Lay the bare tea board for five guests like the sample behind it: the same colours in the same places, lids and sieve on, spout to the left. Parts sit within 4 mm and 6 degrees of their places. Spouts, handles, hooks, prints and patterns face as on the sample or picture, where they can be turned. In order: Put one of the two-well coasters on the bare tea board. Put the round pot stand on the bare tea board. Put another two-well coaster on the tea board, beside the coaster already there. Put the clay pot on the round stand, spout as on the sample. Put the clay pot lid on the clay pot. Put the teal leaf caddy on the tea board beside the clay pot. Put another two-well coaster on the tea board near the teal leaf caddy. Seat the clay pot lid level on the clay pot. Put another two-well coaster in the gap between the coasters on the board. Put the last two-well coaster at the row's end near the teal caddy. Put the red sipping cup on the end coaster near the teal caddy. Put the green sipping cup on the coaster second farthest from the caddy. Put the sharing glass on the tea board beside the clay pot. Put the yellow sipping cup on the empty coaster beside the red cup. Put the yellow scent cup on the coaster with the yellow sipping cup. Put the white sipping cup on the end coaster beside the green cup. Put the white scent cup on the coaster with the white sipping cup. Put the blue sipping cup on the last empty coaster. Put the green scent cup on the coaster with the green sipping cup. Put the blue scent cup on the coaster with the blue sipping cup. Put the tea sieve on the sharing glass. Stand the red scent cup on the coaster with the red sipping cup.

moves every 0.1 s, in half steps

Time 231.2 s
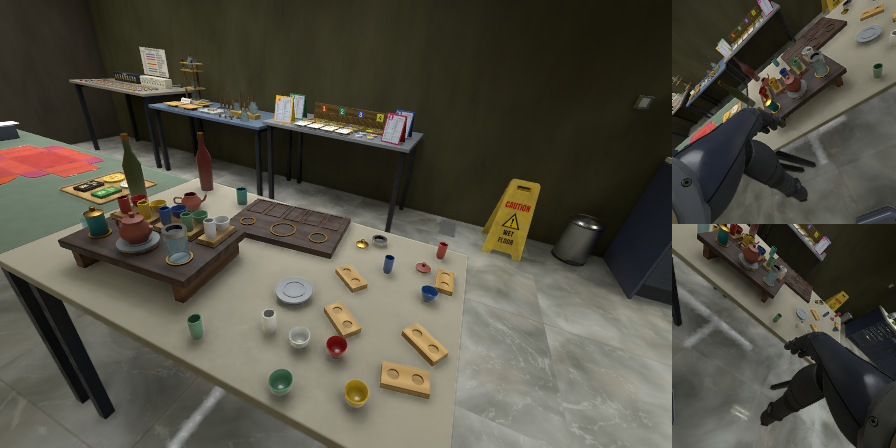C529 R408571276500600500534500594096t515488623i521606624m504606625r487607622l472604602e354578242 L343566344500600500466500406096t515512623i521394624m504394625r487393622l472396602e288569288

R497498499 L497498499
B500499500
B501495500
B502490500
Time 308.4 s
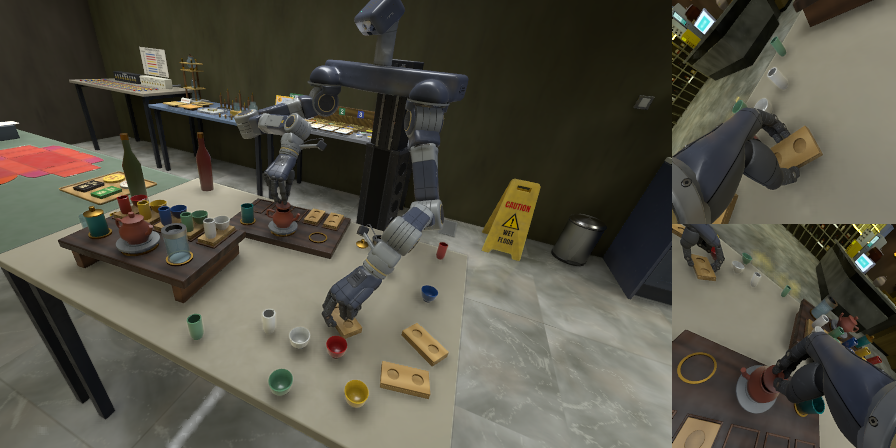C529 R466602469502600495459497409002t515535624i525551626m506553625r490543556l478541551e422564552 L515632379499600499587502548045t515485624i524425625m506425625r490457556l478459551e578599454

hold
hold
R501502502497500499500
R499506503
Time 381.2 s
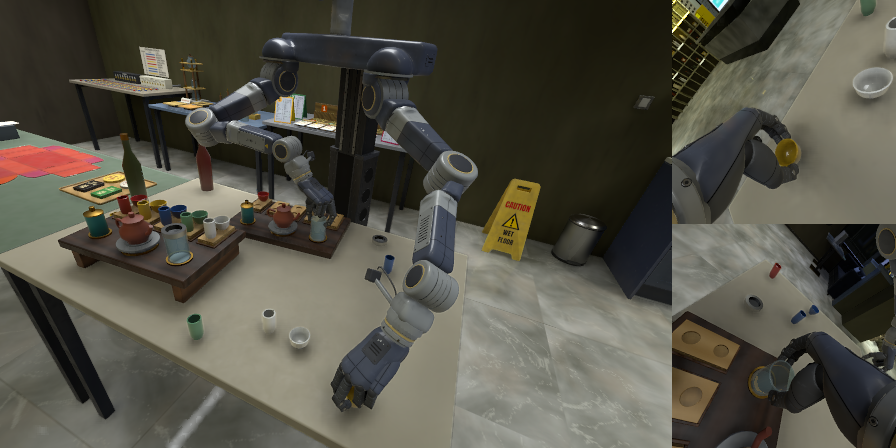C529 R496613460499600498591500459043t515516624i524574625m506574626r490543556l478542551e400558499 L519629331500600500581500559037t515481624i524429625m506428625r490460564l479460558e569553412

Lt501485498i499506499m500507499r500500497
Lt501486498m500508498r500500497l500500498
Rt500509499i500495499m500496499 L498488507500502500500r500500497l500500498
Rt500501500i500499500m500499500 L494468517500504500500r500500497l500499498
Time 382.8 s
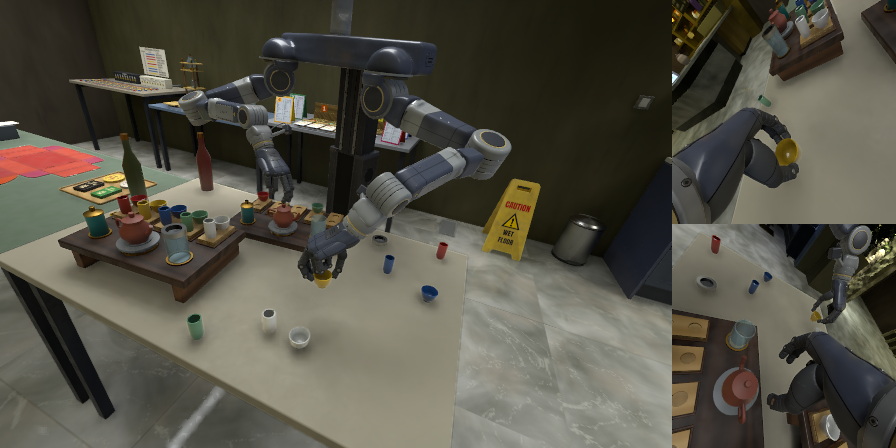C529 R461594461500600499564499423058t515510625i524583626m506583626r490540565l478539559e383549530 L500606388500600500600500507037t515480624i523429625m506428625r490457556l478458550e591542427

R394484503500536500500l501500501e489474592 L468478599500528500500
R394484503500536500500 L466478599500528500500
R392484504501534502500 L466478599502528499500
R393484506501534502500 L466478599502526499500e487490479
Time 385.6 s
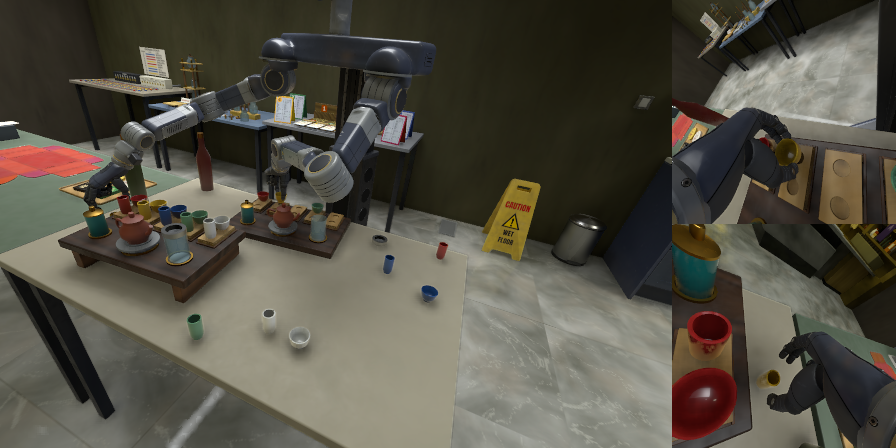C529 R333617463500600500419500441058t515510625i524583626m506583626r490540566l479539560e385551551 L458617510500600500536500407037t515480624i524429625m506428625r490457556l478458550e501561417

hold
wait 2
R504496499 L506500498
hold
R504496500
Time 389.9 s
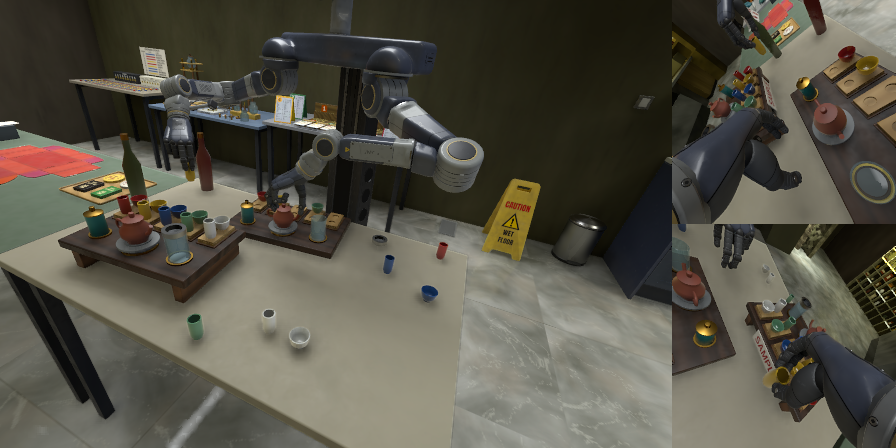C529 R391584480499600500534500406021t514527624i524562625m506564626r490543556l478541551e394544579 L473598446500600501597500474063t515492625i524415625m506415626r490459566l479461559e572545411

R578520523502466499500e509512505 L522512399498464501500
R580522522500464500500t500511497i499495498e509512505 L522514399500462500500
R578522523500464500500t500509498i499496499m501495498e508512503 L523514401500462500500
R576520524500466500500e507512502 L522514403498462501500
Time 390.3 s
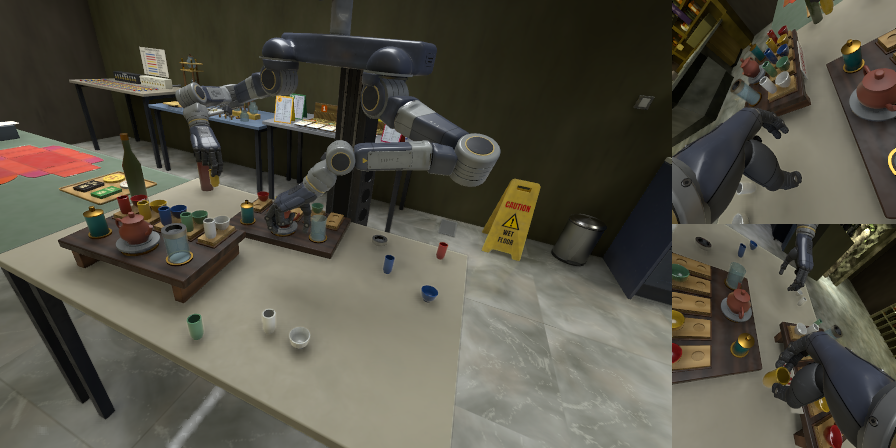C529 R410590485499600500560500420021t514527624i524562625m506564626r490543556l478541551e397547580 L478602421500600501600500506063t515492625i524415625m506415626r490459566l479461559e582544418

R578520523499466498500m500495498e504512499 L521514401497462499500
R578522523499464498500t501510498 L523516401499462498500
R578522523500464500500 L524518402500464500500
R578522523500466500500t501511497m500494497 L522518403498464501500
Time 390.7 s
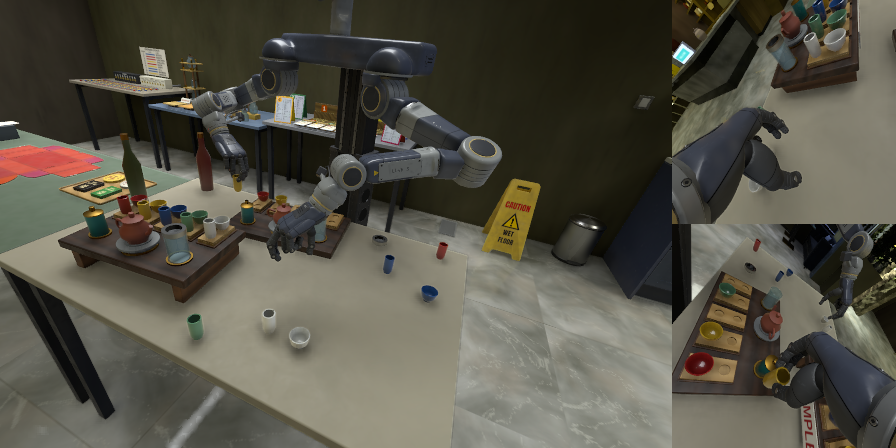C529 R425594490500600499578500437021t514527624i524562625m506564626r490543556l478541551e397550580 L482605401500600501595500531063t515492625i524415625m506415626r490459566l479461559e584546421

R576524524502466499500t501513496i499495498m500493497 L522522403498462501500e491512499
R575526522502464499500t502514496i499494498 L522524403500462500500
R573530523500464500500 L522526403500462500500
R569534522500466500500 L520530408498464501500
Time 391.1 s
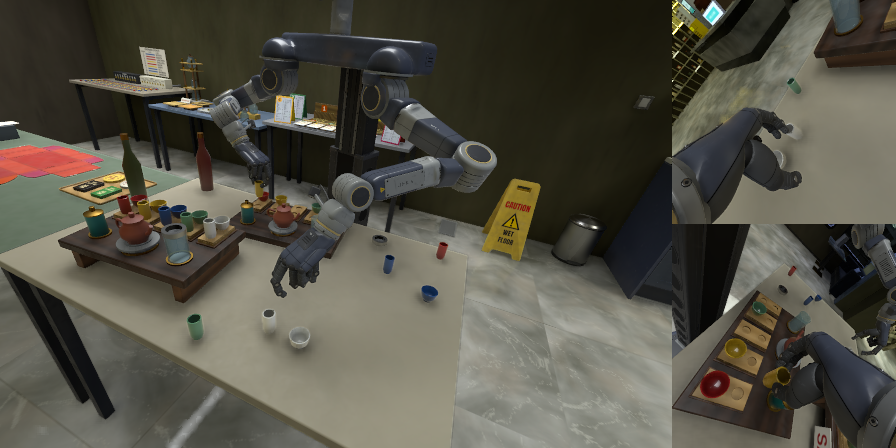C529 R444601495500600500593500463021t514528624i523562625m507564625r490543556l478541551e396553574 L488611376500600501580499560063t515492625i524415625m506415626r490459566l479461559e581549420

R559538520500470500500m499492497 L518536420497466499500
R546540514499474498500 L515538434497470499500
R530538510499482498500 L511538457498478501500
R516532507500490500500 L506534478498488501500e484516498
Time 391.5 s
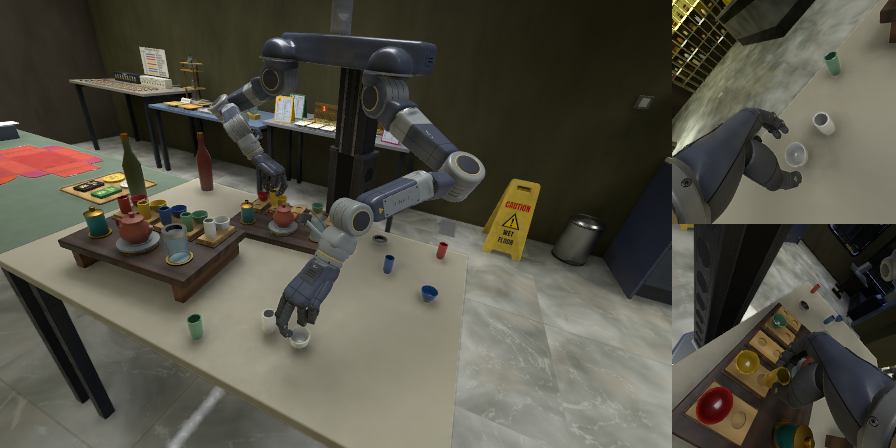C529 R454610498500600500598500482020t514527624i523562625m506564625r490543556l478541551e394557568 L491620361500600501564500576063t515492625i524415625m506415626r490459566l479461559e576555419

R506518504 L502520493
Rt501511498i500495499m500494498
Rt501509498i500497499m500495498
L501498504500498500500
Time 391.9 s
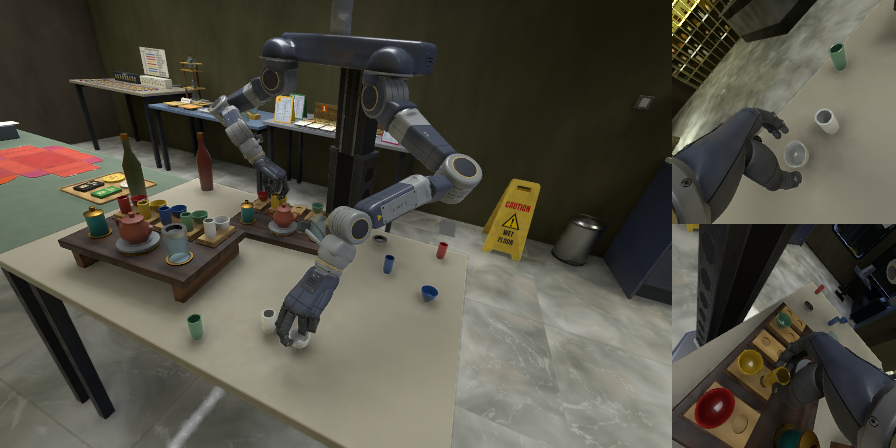C529 R455612498500600500599500484021t514527624i524562625m506564625r490543556l478541551e394558567 L491622360500600500563500578063t515492625i524415625m506415626r490459566l479461559e575556419

hold
Ri499496499
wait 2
R499500503 L499498503
hold
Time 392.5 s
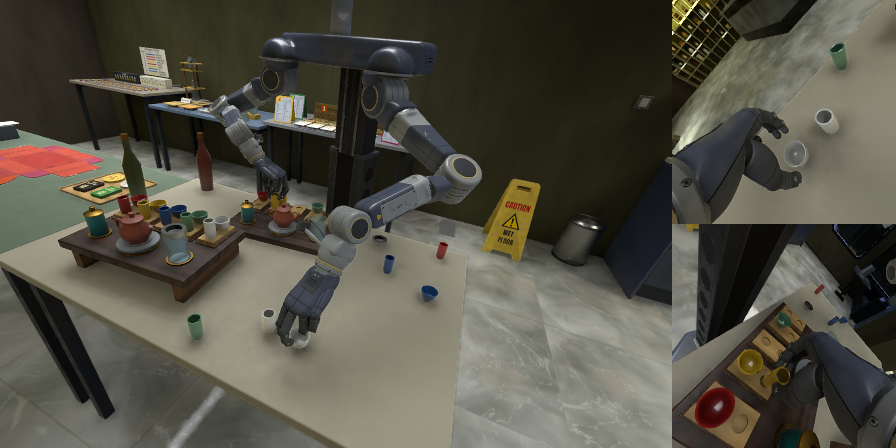C529 R455612498500600500599500484021t515527624i524563625m506564625r490543556l478541551e394558567 L491622360500600500562500578063t515492625i524415625m506415626r490459566l479461559e575556419

L499498503
hold
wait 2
R501502504 L499518503t500493500i499508500m500509500
R502506506498500501500 L499536503t500489500i499512500m500512500
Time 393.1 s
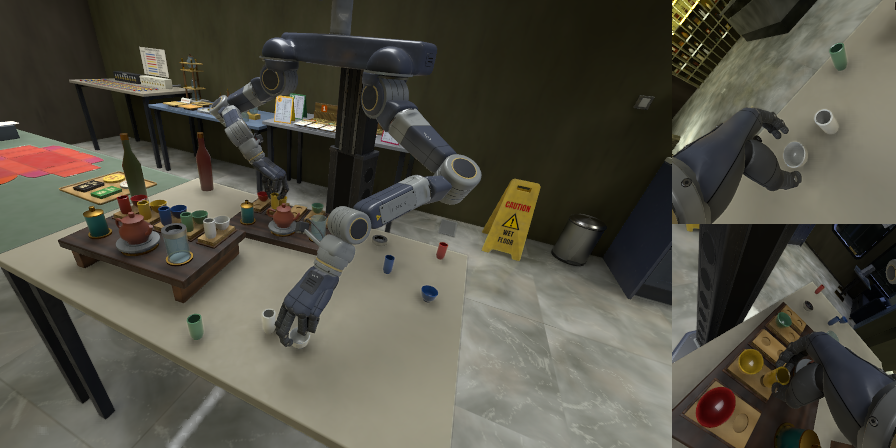C529 R455613498500600500599500484021t515527624i524563625m506564625r490543556l478541551e394558568 L491624360500600500562500578059t515491625i524416626m506417626r490459566l479461559e575557419

R502508506 L501532502t500489500i500512500m500513500
R501510504 L501518502t500490500m500506500
R501510502 Lt500497500i500506500m500505500
R501508502 Li500501499m500502499
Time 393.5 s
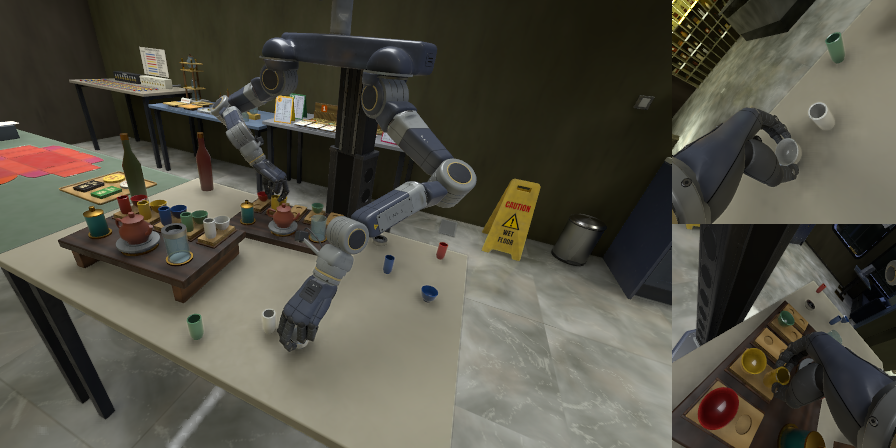C529 R455615499500600499599500484021t515527624i524563625m506564625r490543556l478541551e395558568 L491628360500600500562500578039t515481625i524428626m506428626r490459566l479461559e573560420

Lt501493498i499503499m500505498r500500498l500500498
R500502500 Lt502486497i499505499m500507498r500500497
Ll501500497
Lt501486498i500507499m500509498r500500497
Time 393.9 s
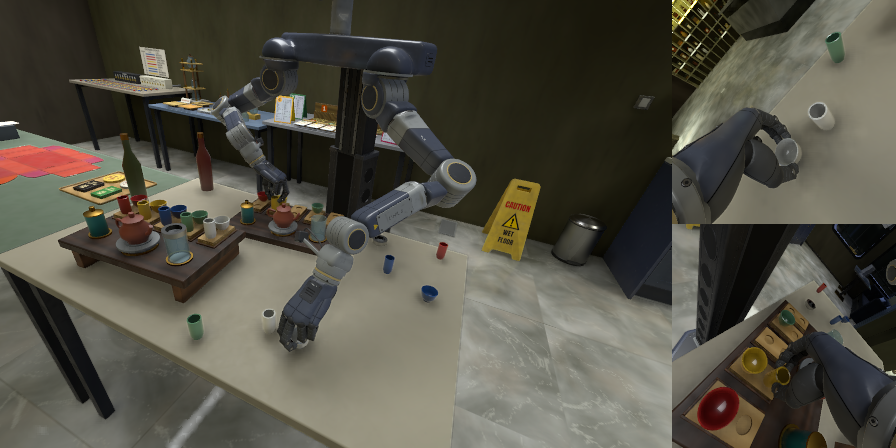C529 R455615499500600499599500484021t515527624i524563625m506564625r490543556l478541551e395558568 L491629360500600500562500578037t515480624i523429625m506429625r490459563l479461557e573560420

Rt500507498i500497499m500496498 L501498502r500500497l501499498
Rt500502500i500499500m500499500 L501486502l500500498
Rt500499500i500501500m500501500 L501468502r500500497l500500498
Rt500498500i500502500m500502500 L501450502e511474489
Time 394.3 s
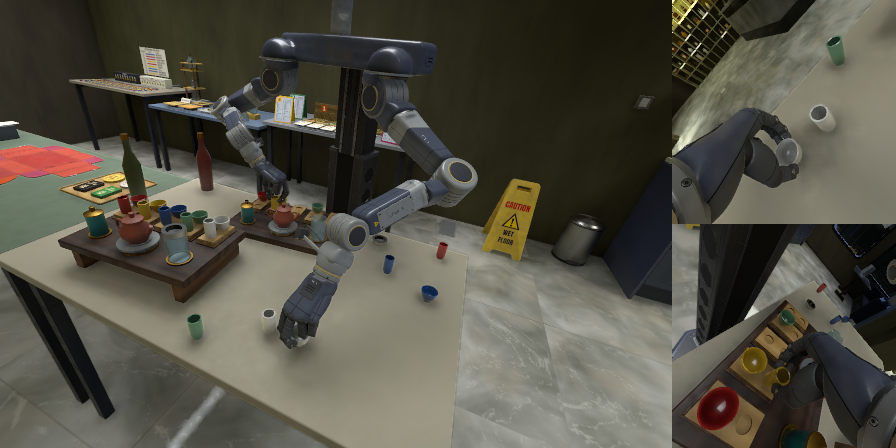C529 R455615499500600499599500484023t515526624i524563625m506564625r490543556l478541551e395558568 L491626360500600500562500578036t515481624i524430625m506429625r490460560l479460554e574559420

R501496502t500497500i500504500m500503500 L499440503t500490498i499504499m500506498r500499497l500499498
R501482502t500496500i500505500m500504500 L499438503t500488498l500499498
R501468502i500507500m500506500r500498504l500499502 L499442503t500486497i499505499m500507498r500499498
R501454502r500499503l500498505 L499452503t501485497i499506499m499508498r500499498l500499499
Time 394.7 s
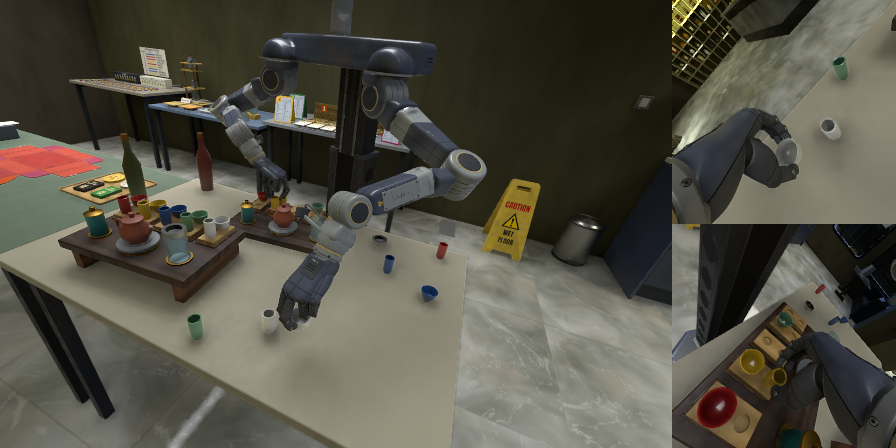C529 R455613499499600499599500484030t514523624i524568625m506568625r490543556l478541551e394557568 L491614360500600500562500578037t515481624i524430625m507429625r490459557l478459552e576553417

R498446501r500498507l500499504 L499460503l500499499
R497450499502498499500r500499504 L499476503r500499499
R497460499r500500504l501500502
R497478499r500500502
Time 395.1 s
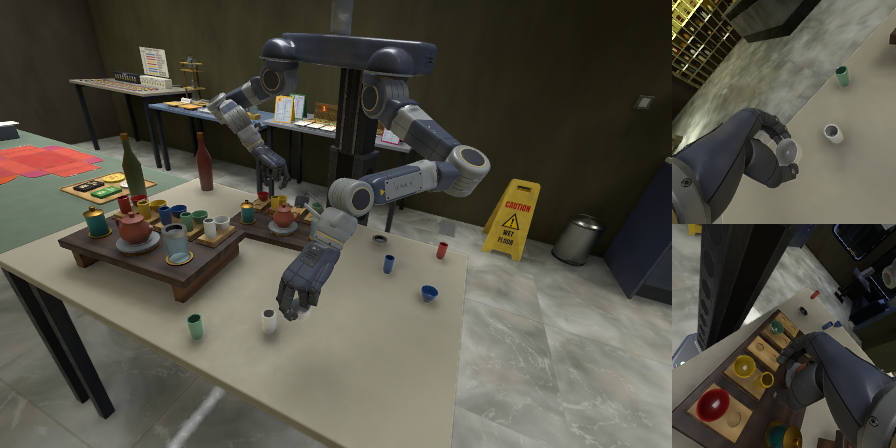C529 R454601498500600500599500485036t514521624i524572625m506572625r490541563l478540556e392555566 L490607361500600500562500578036t515480624i524430625m506429626r490458556l478458551e577550417

Rr500500502l500500502
R501500504r500500502l500500502
Rr500500502
Rr500499501
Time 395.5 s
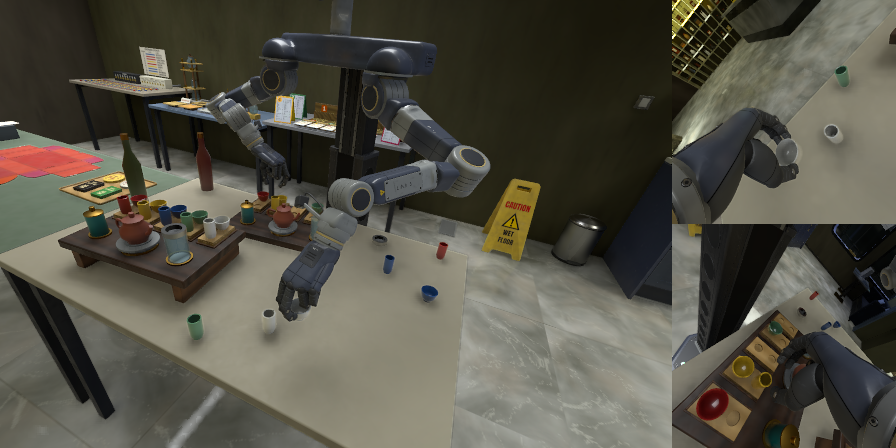C529 R454600498500600500599500485036t514521624i524572625m506572625r490541566l478540559e392555566 L490608361500600500562500578036t515480624i524430625m506429626r490458556l478458551e577551417

Rl501499501
B500499502
B498497508
L501498502 B496495518
B494492527
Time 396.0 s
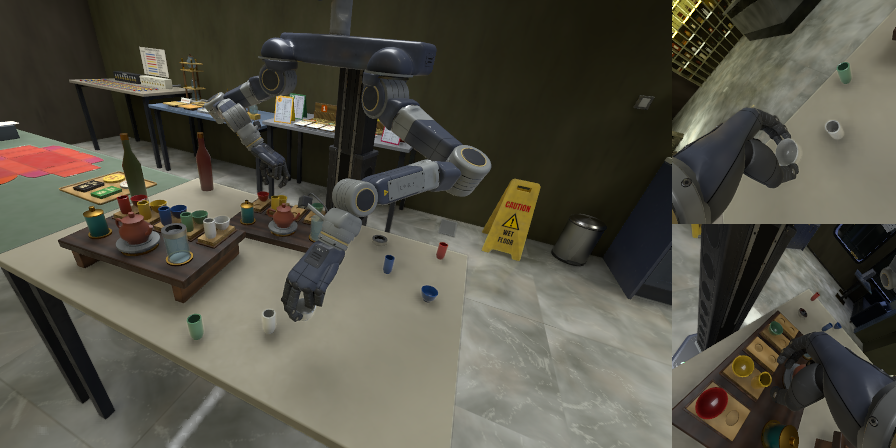C529 R454600498500600500599500488036t514521624i524572625m506572625r490540566l479539560e390555564 L494608361500600500560500580036t515480624i524430625m506429626r490458556l478458551e579551420

R501498504 B492488535
B490486543
Lt500490498i500504499m501506498 B489484551
B488481558
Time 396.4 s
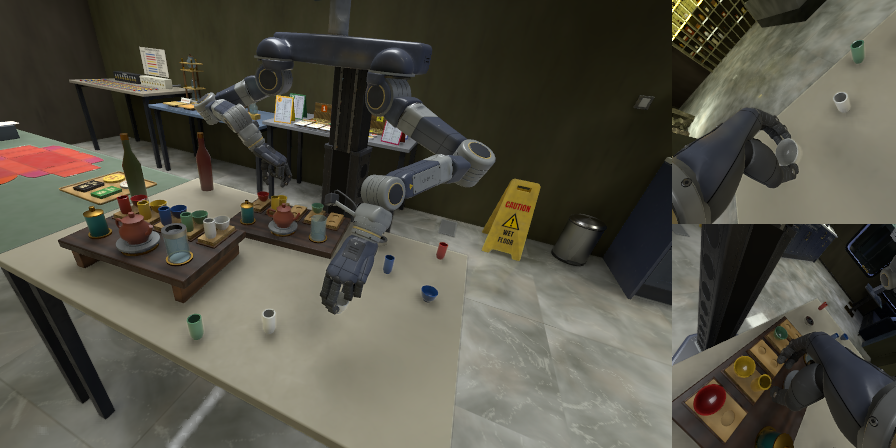C529 R455600498500600500600500501036t514521624i524572625m506572625r490540566l479539560e383555555 L513608368500600500549500587037t515481624i524430625m506429626r490458556l478458551e590551437

Lm500506498 B487479564
B486478569
B485476573
B484475577
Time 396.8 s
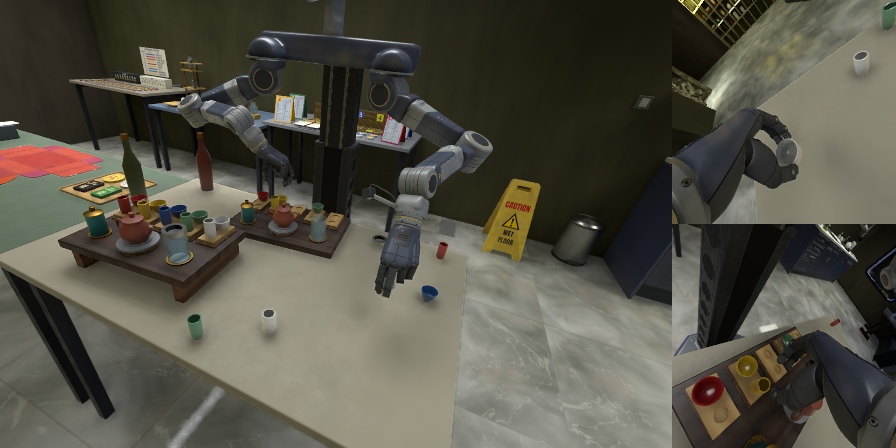C529 R457600499500600500598500519036t514521624i524572625m506572625r490540566l479539560e374555540 L537608381500600500533500594037t515481624i524430625m506429626r490458556l478458551e601551467

B484474579
B484474579
B484474579
B484475578
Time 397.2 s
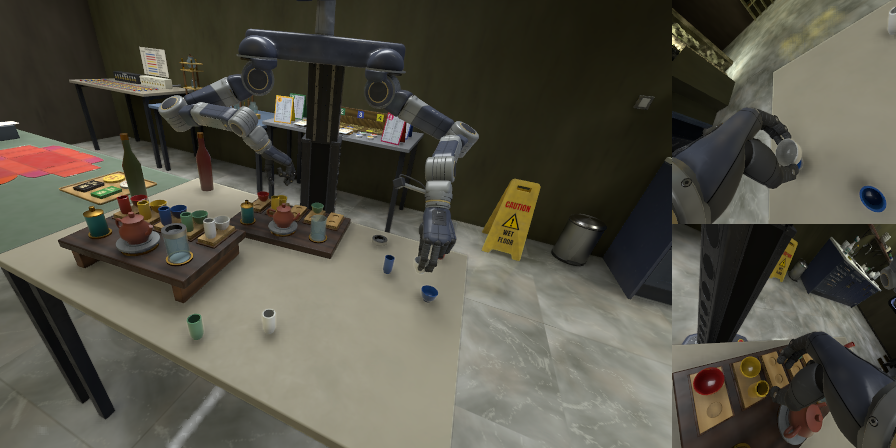C529 R458600500500600500589500545036t514521624i524572625m506572625r490540566l479539560e368555519 L567608409500600500506500600037t515481624i524430625m506429626r490458556l478458551e606551505

B485475576
B485476572
B486478568
B487480563
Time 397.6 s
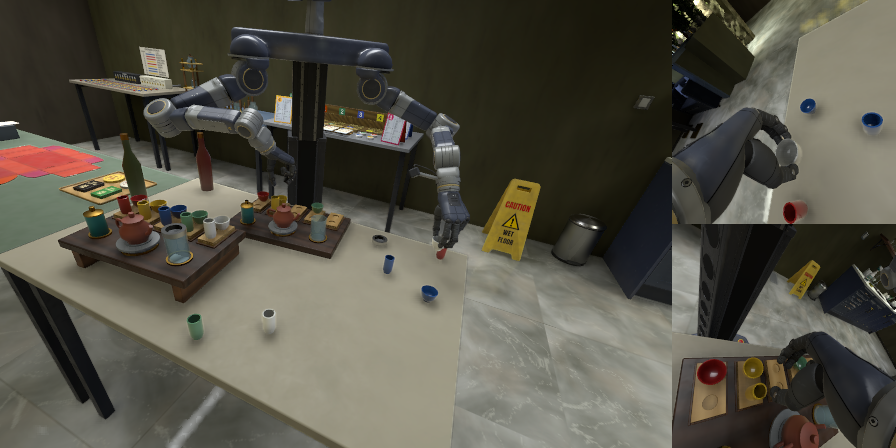C529 R459600501500600500577500564036t514521624i524572625m506572625r490540566l479539560e367555500 L586608437500600500483500599037t515481624i524430625m506429626r490458556l478458551e602551539

B488482557
B490484550
B491486542
B493489534
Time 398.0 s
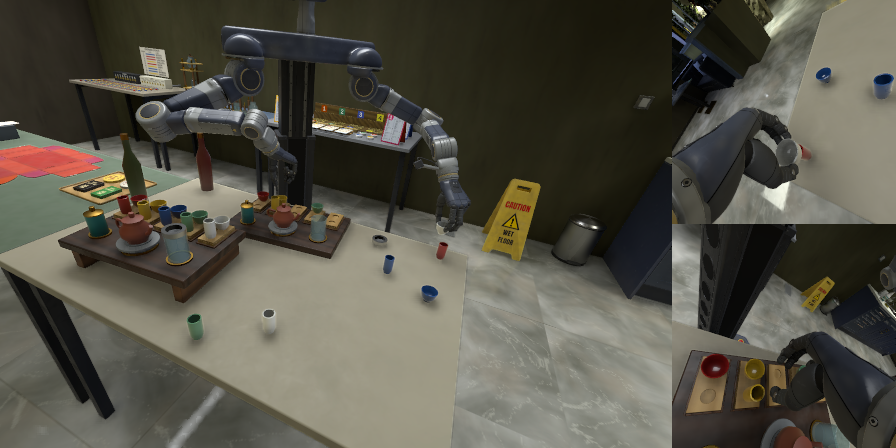C529 R460600502500600500566500575036t514521624i524572625m506572625r490540566l479539560e369555486 L595608459500600500468500595037t515481624i524430625m506429626r490458556l478458551e595551562

B494492525
B496495517
hold
hold
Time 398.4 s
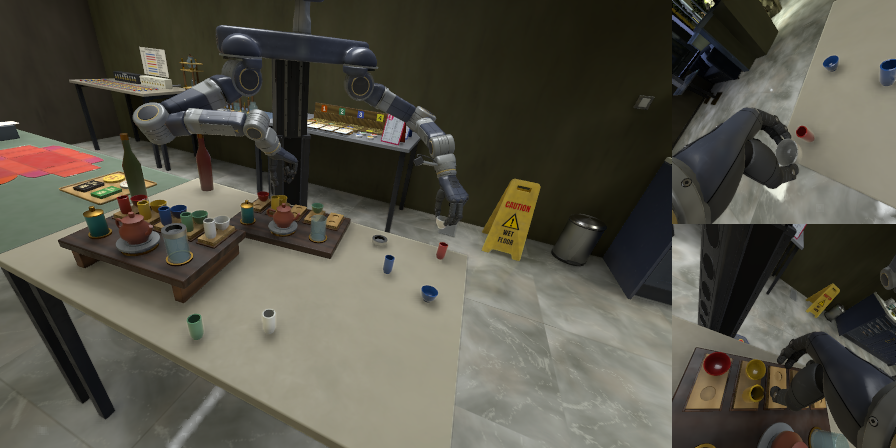C529 R460600503500600500562500579036t514521624i524572625m506572625r490540566l479539560e371555482 L598608467500600500463500593037t515481624i524430625m506429626r490458556l478458551e591551570

hold
hold
hold
hold
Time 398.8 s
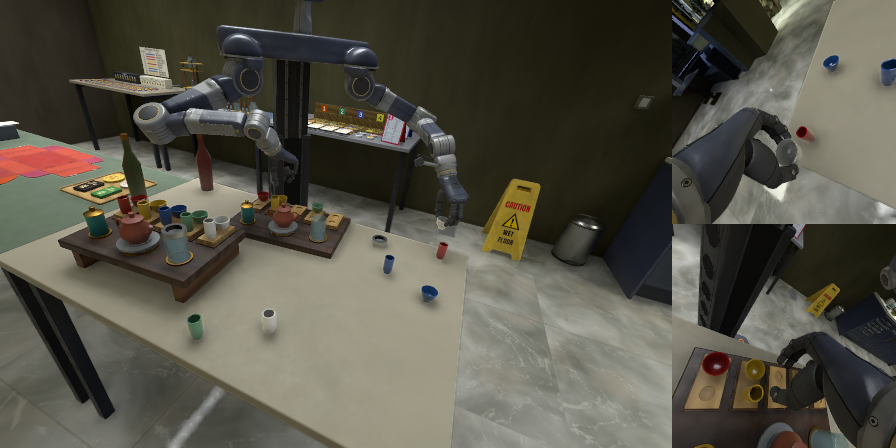C529 R460600503500600500562500579036t514521624i524572625m506572625r490540566l479539560e371555482 L598608467500600500463500593037t515481624i524430625m506429626r490458556l478458551e591551570

R500484483500504500500t501494500i500507500m500507500 L481498507
R502472461500510500500 L466500511500504500500
R506478438500522500500 L454502514500512500500
R508490422500532500500t500498500 L447502519500520500500
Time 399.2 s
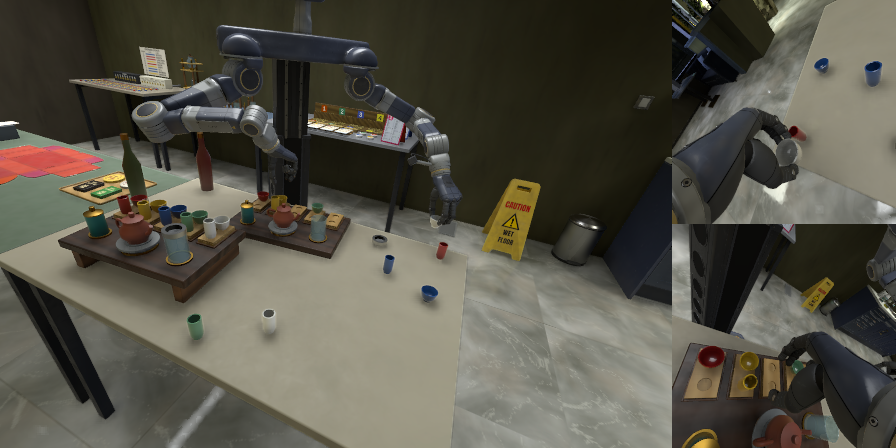C529 R461596494500600500569500573048t515516624i524578625m506579625r490540566l479539560e370553481 L591608469500600500467500594037t515481624i524430625m506429626r490458556l478458551e591552572

R507498414499534498500 L443502520500526500500
R506502412499536498500 L441502519500528500500e501492513
R507506414500536500500 L439502520500528500500t501488498i499505499m500507498e502490510
R507508414498536501500 L441502519500526500500t501487498m500508497e500494511
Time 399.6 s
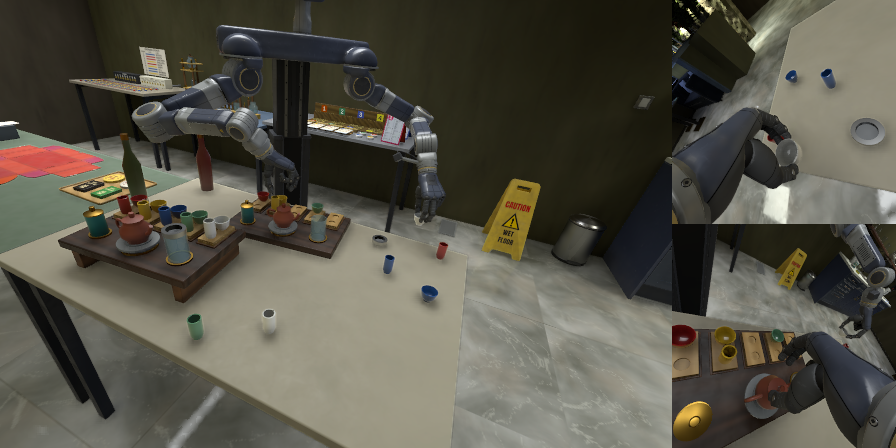C529 R463597475500600501586500551049t515515624i524579625m506579625r490540566l479539560e370554482 L578609473500600500487500599037t515481624i524430625m506429626r490458556l478458551e590551575

R509510413498536501500 L442504521500526500500e500494506
R507510414498536501500 L440504522500528500500
R507512414498536501500e511500485 L441502519500528500500m500507498
R508512415499536498500e514498482 L441502519501526502500
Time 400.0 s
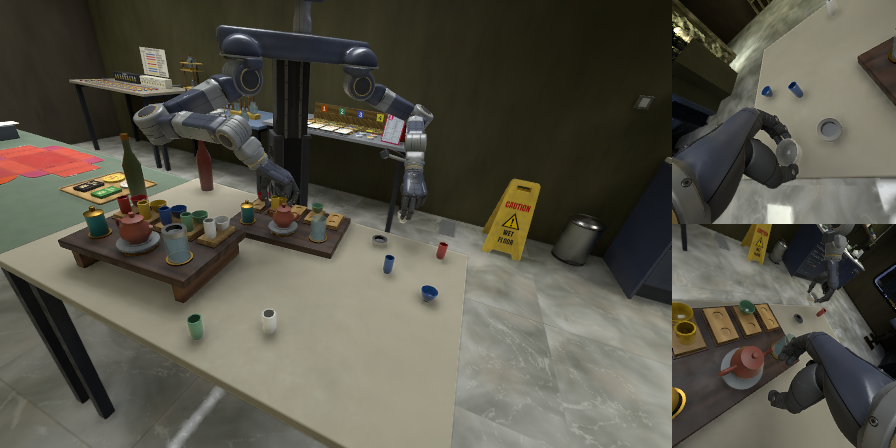C529 R465599455500600500597500526049t515515624i524579625m506579625r490540566l479539560e372554479 L566610477501600500508500600037t515481624i524430625m506430625r490458556l478458551e590550577

R507514414499536498500e516502481 L439502520501526502500
R507514414498536501500e520504479 L441502519500526500500
R508514415498536501500e524502478 L440502522500528500500
R508514415497536499500e523498476 L440502522500528500500
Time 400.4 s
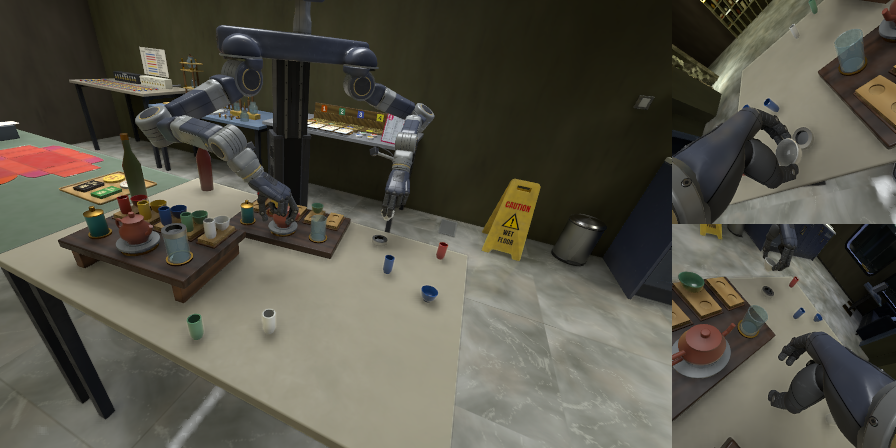C529 R466602437500600501600500502049t515515624i524579625m506579625r490540566l479539560e376555475 L554611480500600500525500597037t515481624i524430625m506429625r490458556l478458551e591548577

R508514415497534499500 L441502519498526501500
R508514415498534501500 L441504519501526502500
R509516415498536501500 L442504521501526502500
R509516413498536501500 L442504521500528500500
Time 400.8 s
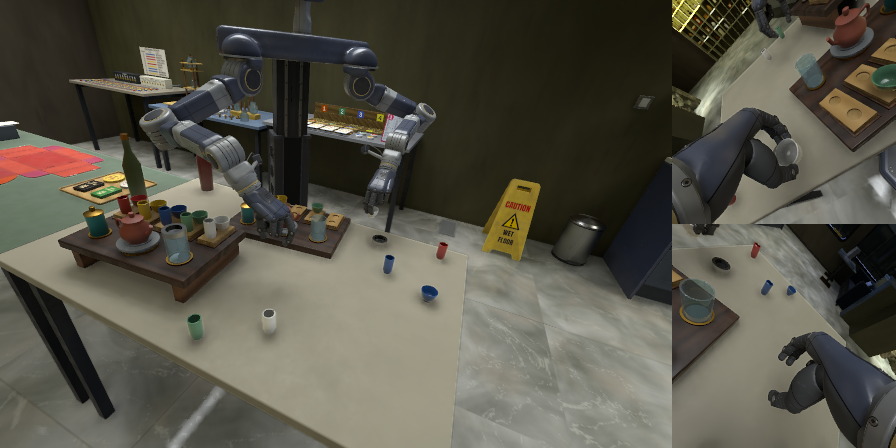C529 R468606415500600500596500471049t515515624i524579625m506579625r490540566l479539560e383555469 L539612485500600500547500588037t515481624i524430625m506429625r490458556l478458551e592548574

R508514415500536500500e537492468 L441504519500528500500
R508514415497536499500e539490468 L439504520500526500500
R507516414497536499500e543492468 L440504522500526500500
R508516415498536501500e551492467 L442504521500526500500
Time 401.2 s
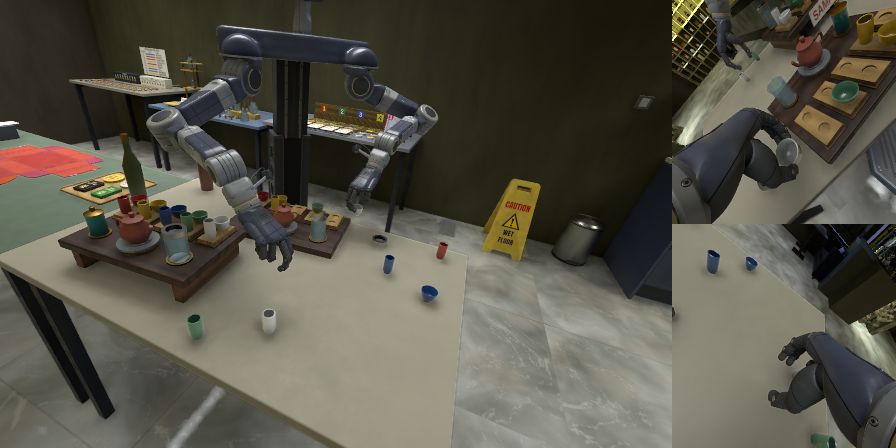C529 R470610396500600501584500446049t515515624i524579625m506579625r490540566l479539560e392553462 L526613489500600500564500577037t515481624i524430625m506429625r490458556l478458551e592549567

R508516415498536501500e558490467 L443504520501526502500
R508516417498536501500e563490469 L447506519501524502500
R507516424498532501500e564490473 L455508516500520500500
R507516437498528501500e562492478 L464506512498516501500
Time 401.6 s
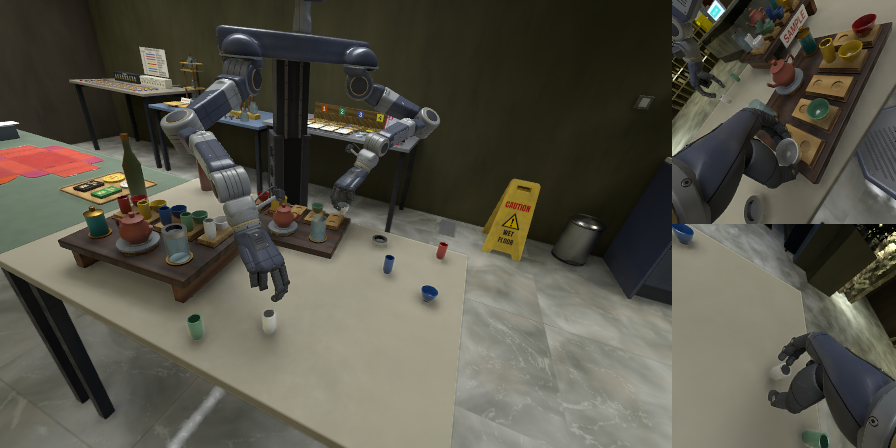C529 R472613379500600501569501428049t515515624i524579625m506579625r490540566l479539560e405551455 L516614492500600501576500565037t515481624i524430625m506429625r490458556l478458551e592551560

R505516453498520501500e555494482 L472508511498512501500
R503514469498512501500 L480510510500506500500
R501508487 L490506506
L496502501
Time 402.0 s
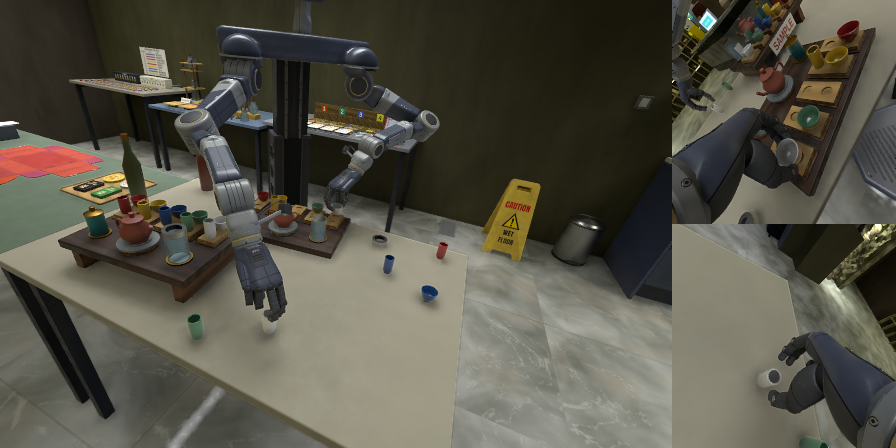C529 R473617369499600501559501419049t515515624i524579625m506579625r490540566l479539560e414550453 L510616494500600500581500559037t515481624i524430625m506429625r490458556l478458551e591553557

R499500503
hold
hold
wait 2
R500496504 L501500502
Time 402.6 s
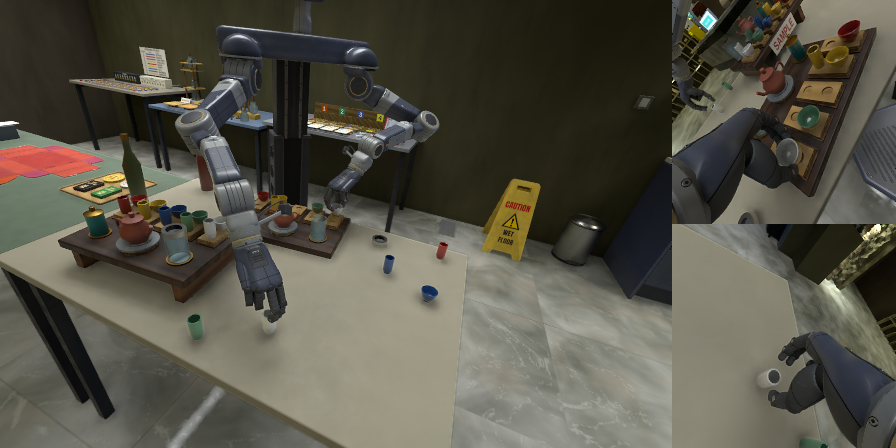C529 R473617369499600500559501419049t515515624i524579625m506579625r490540566l479539560e414550453 L510616494500600500581500559037t515481624i524430625m506429625r490458556l478458551e591553557

R501496504 L501500504
hold
hold
hold
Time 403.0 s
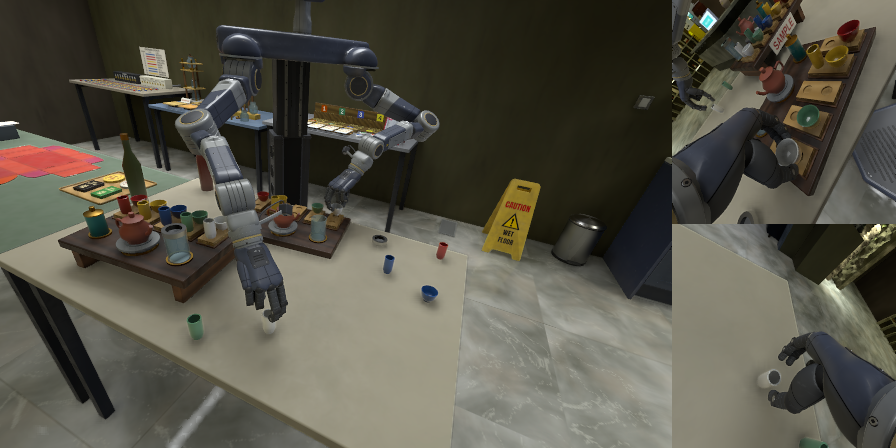C529 R473617369499600500559501419049t515515624i524579625m506579625r490540566l479539560e414550453 L510617494500600500581500559037t515481624i524430625m506429625r490458556l478458551e591553557

R498520501499500498500t500509500i500492500m500492500 L498502501
R500540500t500512500i500488500m500488500 L497506499501500497500
R501536502t500512500i500488500m500488500 L497510499
R501518502t500510500i500489500m500489500 L500510500t502487498
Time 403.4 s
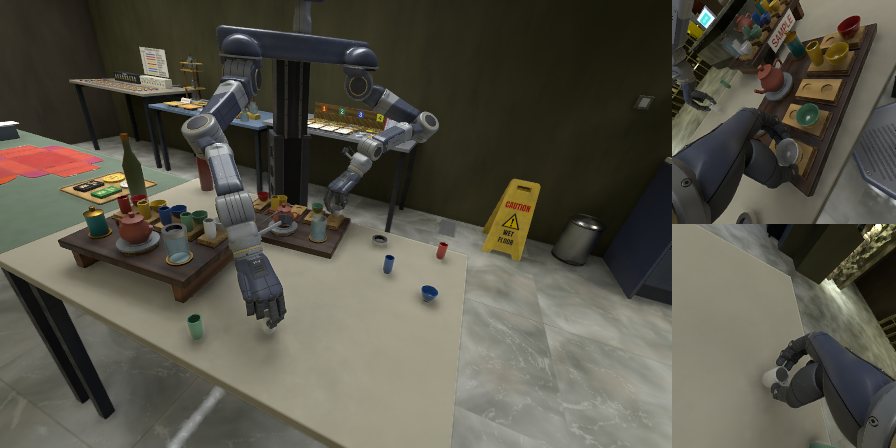C529 R473624369500600500559500419024t515527624i524566625m506566626r490540566l479539560e417553453 L510618493501600501581499559037t515481624i524430625m506429625r490458556l478458551e591554556

R499506503t500502499i499498499m500498499 L499510503
R499500503t501507498i499498499m500498498r500501498l500501498 L499508503
Rt501513496i499497499m500497498r500500497l500500497
Ri499495499m500495499r500500497l501500497 Lt500490498i499504499m500506498
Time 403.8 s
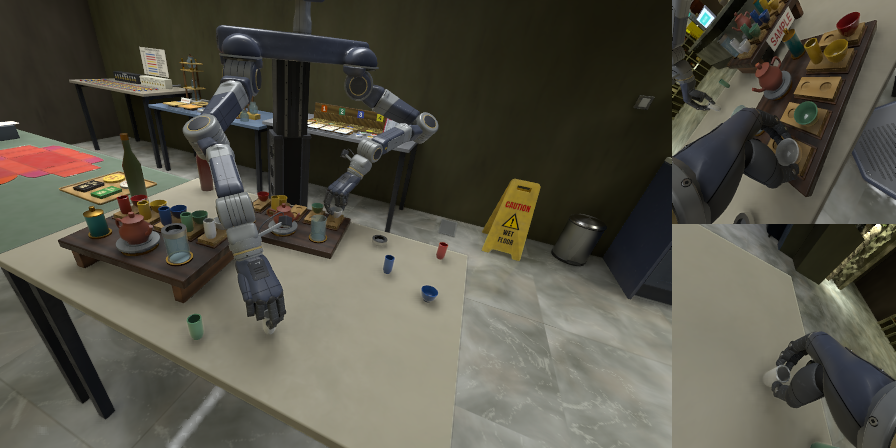C529 R473624369500600500559500419022t515529624i524566625m506565625r490540564l479539558e418553454 L510620494501600501581499559037t516481624i524430625m506430625r490458556l478458551e590555556

Rt501512497i499493498m500494498r500500497l501500497
R499498503m500493498r500500497 L499500503
R500494504r500500497l500500498 Lt500492499i500503500m500504499
R503478512500498500500t501512497r500500497l500500498 Lt500497500i500501500m500501500
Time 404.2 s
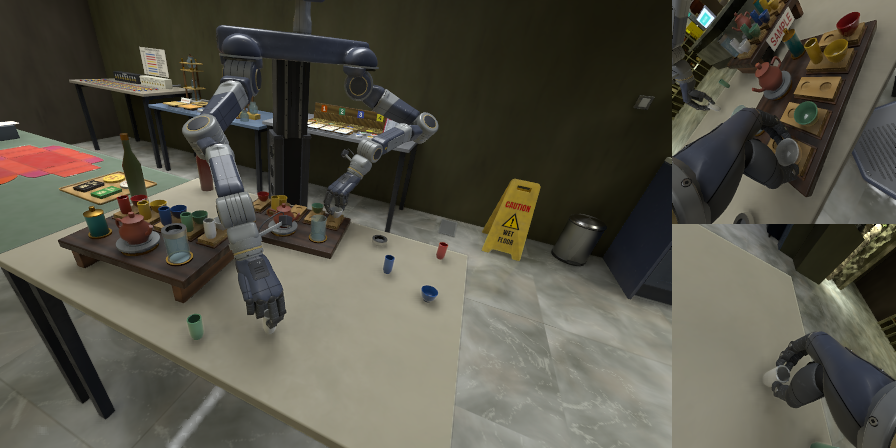C529 R473624369500600500559500419021t515529624i524565625m506565625r490540560l479539554e417553454 L510620494501600501581499559037t515482624i524430625m507429625r490458556l478458551e590555557

R505458524500494500500 Lt500501500i500499500m500499500
R512452551498488501500r500501497l500501498e446488504 Lt500502500i500498500m500498500
R519454576500482500500e440492511 Lt500503500i500496500m500497500
R524460587500478500500e446496515 L499496503t500504500i500496500m500496500
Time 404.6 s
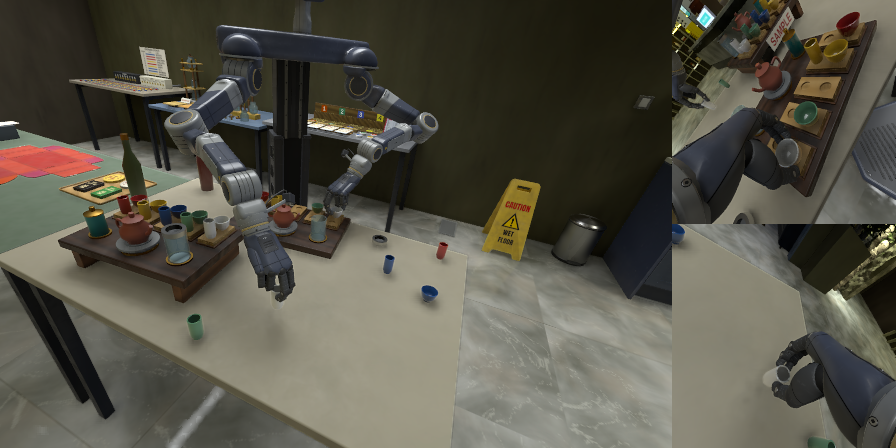C529 R477614381500600499567500426021t515529624i524565625m506565625r491541557l479540552e406551455 L510620494501600501581499559043t515485624i524426625m507427625r490458556l478458551e590555557

R526464589500478500500r499501499l500501499e456496513 L500490500t500510500i500488500m500487500r500500503l500501504
R527466590502478499500e462496513 L507478491500496500500t500507500m500489500r500501504l500501503
R527466590502476499500e468498512 L516468476498490501500t500504500r500502507l501502506
R526468593502476499500r500502499l500501499e474498510 L534472450498478501500i500497500r500500504l501501503
